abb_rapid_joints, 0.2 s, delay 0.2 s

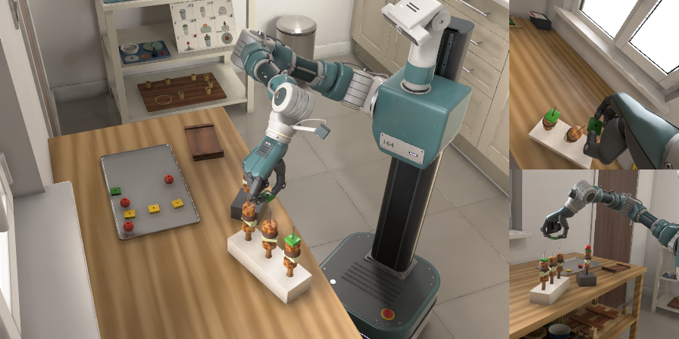R joints 123 38 -102 98 84 -75 72, 591 -78 985, 2 13 -99, 99 -14 0, 13, tips 17 27 106, 17 66 108, 6 45 65, -10 42 58, -21 41 53. Torso joints 494. Base. Camera 1335 469 1820, -61 -48 -63, -63 77 2
MoveAbsJ [122.5,38.4,-101.9,98.3,84.0,-75.0,71.8], vmax, fine, tool0;
g_MoveTo 12.8;
Set_thumb [17.4,27.3,106.4];
Set_index [17.5,65.6,108.2];
Set_middle [6.1,44.5,65.2];
Set_ring [-9.6,42.0,58.4];
Set_little [-21.1,40.7,53.2];
Set_torso [493.8];
Set_base [0.0,0.0,0.0];

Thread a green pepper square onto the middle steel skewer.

MoveAbsJ [121.1,37.1,-101.5,98.1,83.4,-73.7,71.6], vmax, fine, tool0;
g_MoveTo 0.0;
Set_thumb [17.0,29.2,105.1];
Set_index [17.9,61.1,106.5];
Set_middle [6.2,44.0,65.5];
Set_ring [-9.8,41.8,58.5];
Set_little [-20.7,40.7,53.2];
Set_base [0.0,0.1,0.0];
